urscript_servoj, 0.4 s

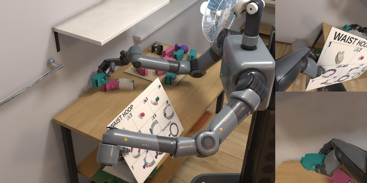R joints 20 27 -3 89 19 -49 73, 725 -340 113, 53 52 -66, 70 -71 0, 32, tips 17 21 123, 26 69 124, 6 69 124, -14 67 121. L joints 45 48 -15 60 97 -104 13, 581 301 148, -67 -55 -50, -74 44 51, 0, tips 17 -39 124, 24 -52 125, 6 -53 124, -13 -53 121. Torso joints 614. Camera 511 1409 1205, 1 -82 -57, -100 0 -2
servoj([0.3453, 0.4782, -0.0459, 1.5526, 0.3364, -0.8601, 1.2725]) # right
rq_move(171) # right
set_thumb([0.017, 0.021, 0.123]) # right
set_index([0.026, 0.069, 0.124]) # right
set_middle([0.006, 0.069, 0.124]) # right
set_ring([-0.014, 0.067, 0.121]) # right
servoj([0.7871, 0.8329, -0.2590, 1.0531, 1.6910, -1.8104, 0.2280]) # left
rq_move(255) # left
set_thumb([0.017, -0.039, 0.124]) # left
set_index([0.024, -0.052, 0.125]) # left
set_middle([0.006, -0.053, 0.124]) # left
set_ring([-0.013, -0.053, 0.121]) # left
set_torso([0.614])

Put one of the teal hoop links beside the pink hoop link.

servoj([0.3864, 0.4943, -0.0648, 1.4714, 0.4135, -0.8135, 1.2037]) # right
rq_move(210) # right
set_thumb([0.020, 0.054, 0.112]) # right
set_index([0.024, 0.051, 0.119]) # right
set_middle([0.006, 0.057, 0.121]) # right
set_ring([-0.014, 0.063, 0.120]) # right
servoj([0.7872, 0.8338, -0.2597, 1.0553, 1.6905, -1.8115, 0.2318]) # left
set_thumb([0.024, -0.073, 0.107]) # left
set_index([0.022, -0.032, 0.116]) # left
set_middle([0.006, -0.048, 0.122]) # left
set_ring([-0.013, -0.047, 0.118]) # left
